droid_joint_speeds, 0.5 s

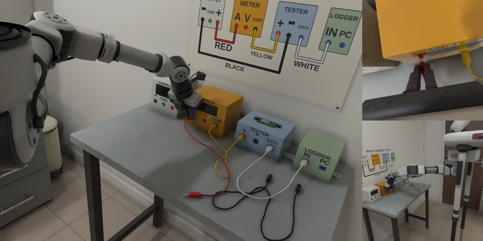R joints -62 96 110 81 97 46 -35, 883 260 54, 48 9 -87, 17 -99 0, 11. Torso joints 628. Base. Camera 202 -355 500, 64 62 -46, 72 -68 9

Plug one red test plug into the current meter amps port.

[0.00, 0.00, 0.00, 0.01, 0.00, 0.00, -0.01, 1.00, 0.000, 0.000, 0.000, 0.000]
